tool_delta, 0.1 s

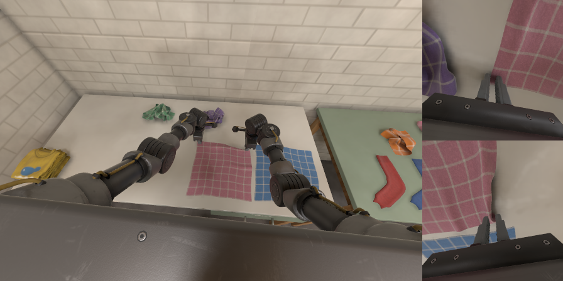R 198 751 439, 0 100 1, 9 -1 100, 14. L -66 782 503, -1 100 0, -9 0 -100, 13. Base. Head 6 57. Camera 1597, 0 84 54, 100 0 0

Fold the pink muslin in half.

R502485499500500500493 L501491499500500500503 B500500500 E500500
